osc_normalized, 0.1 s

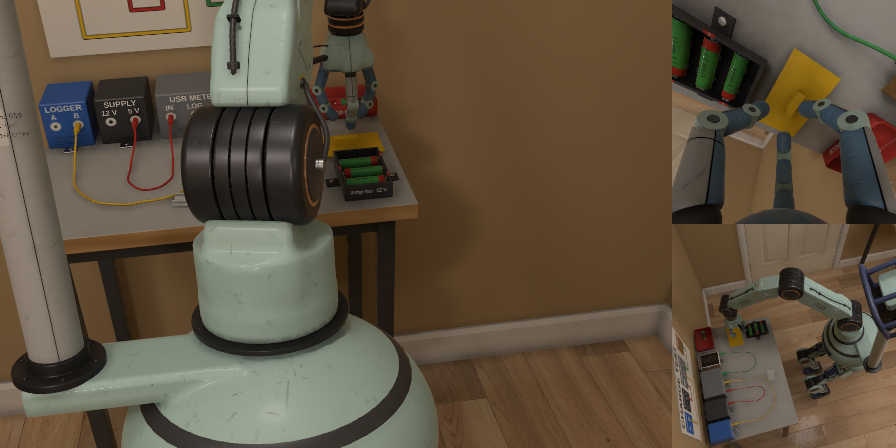R 503 -169 71, -1 0 -100, 100 0 -1, 37, tips 0 -26 147, 23 13 147, -23 13 146. Base. Camera -715 4 633, 84 -10 -54, -14 -99 -3

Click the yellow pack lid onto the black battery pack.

[0.051, 0.004, -0.019, 0.000, 0.000, 0.000, 0.48, 0.000, 0.000, 0.000, 0.000, 0.000, 0.000, 0.000, 0.000, 0.000, 0.000, 0.000, 0.000]
